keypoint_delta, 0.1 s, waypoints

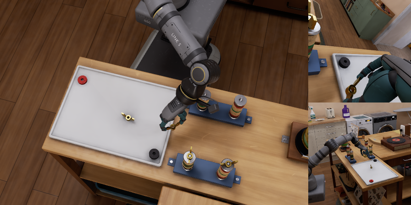R 34 1034 380, 6 99 -13, -92 0 -39, 27, tips 13 12 104, 13 66 105, 5 36 55. Base. Camera 1107, -2 92 40, 100 2 0

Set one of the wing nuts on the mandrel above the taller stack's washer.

R561454517491501508528500502t500508499i501491499m500501498 B500500500
